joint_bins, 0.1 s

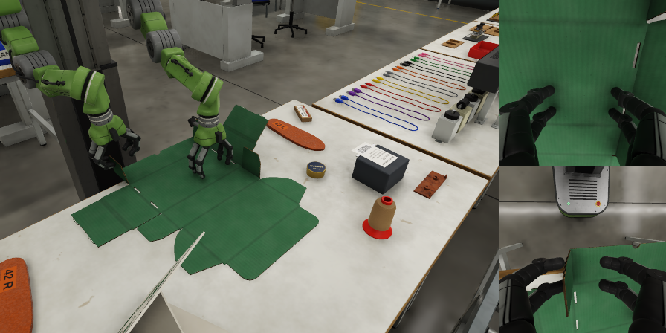R joints -4 -29 64 70 139 136 46, 406 -130 57, -6 17 -98, 1 99 17, 46, tips 18 -31 131, 18 31 130, -18 30 130, -18 -31 131. L joints -13 16 38 37 36 -110 -41, 575 79 17, 2 0 -100, 0 100 0, 84, tips 18 50 146, 18 -50 146, -18 -51 147, -18 50 147. Torso joints 793. Base. Camera 1258 -470 663, -55 58 -60, 71 70 3

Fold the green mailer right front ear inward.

117 129 122 133 129 120 142 93 128 128 128 128 128 128 128 128 128 128 128 128 128 128 128 128 128 128 128 169 128 128 128 128 128 128 128 129 128 128 128 128 128 128 128 128
